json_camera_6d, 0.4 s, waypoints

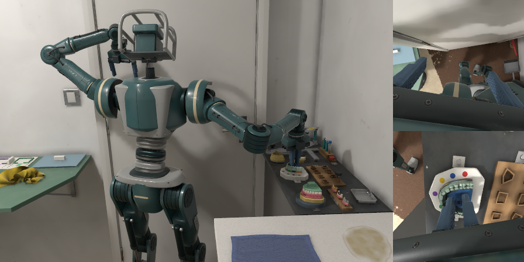R 421 134 1473, 6 92 39, 94 -18 29, 14. L -344 -271 1648, 8 82 57, 93 14 -33, 110. Base. Camera 632, -3 -96 -29
{"right": {"position": [0.421, 0.134, 1.473], "rotation": [-0.334, -0.350, 0.875, 0.941, -0.184, 0.286], "gripper": 0.014}, "left": {"position": [-0.344, -0.271, 1.648], "rotation": [0.354, -0.561, 0.749, 0.932, 0.144, -0.332], "gripper": 0.110}, "base": [0.000, 0.000, 0.000]}

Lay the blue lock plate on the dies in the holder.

{"right": {"position": [0.421, 0.135, 1.473], "rotation": [-0.333, -0.351, 0.875, 0.941, -0.183, 0.285], "gripper": 0.029}, "left": {"position": [-0.344, -0.271, 1.648], "rotation": [0.354, -0.561, 0.749, 0.932, 0.144, -0.332], "gripper": 0.110}, "base": [0.000, 0.000, 0.000]}
